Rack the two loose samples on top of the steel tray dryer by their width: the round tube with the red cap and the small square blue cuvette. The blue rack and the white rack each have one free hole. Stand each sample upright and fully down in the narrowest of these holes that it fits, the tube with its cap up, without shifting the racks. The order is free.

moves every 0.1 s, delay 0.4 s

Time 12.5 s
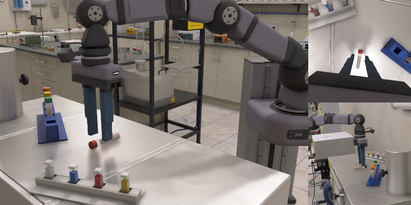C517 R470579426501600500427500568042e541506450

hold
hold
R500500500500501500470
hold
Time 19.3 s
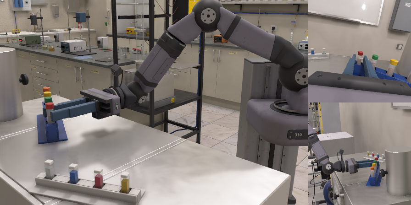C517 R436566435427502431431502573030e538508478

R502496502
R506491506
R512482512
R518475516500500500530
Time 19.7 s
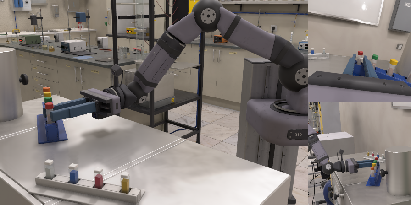C517 R436566435427502431431502573030e538508478

R521470519
R522469520
R520470519
R517474516
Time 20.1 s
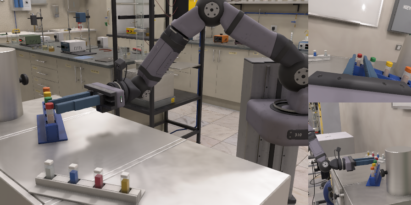C517 R441559439427502431431502573047e543501480

R512483511
R507489507
R503495503
hold
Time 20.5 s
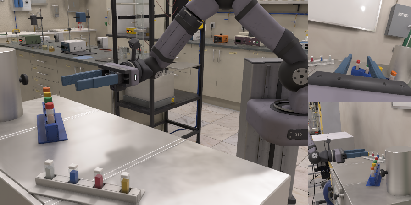C517 R450547448427502431431502573060e553491483

hold
hold
hold
hold
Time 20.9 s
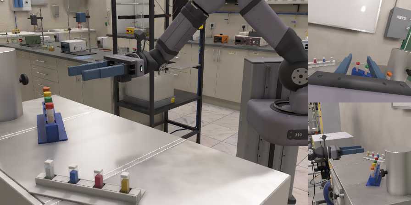C517 R452544449427502431431502573060e555489484

hold
hold
hold
hold
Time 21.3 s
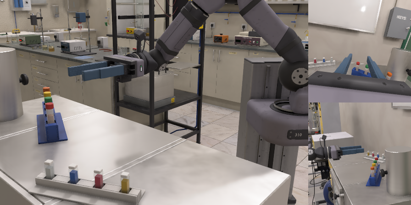C517 R451544449427502431431502573060e555489484

hold
hold
hold
hold
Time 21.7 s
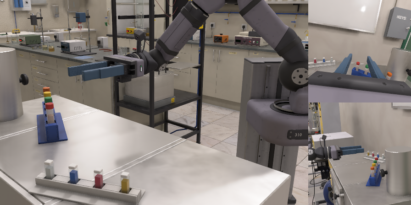C517 R451544449427502431431502573060e555489484

done
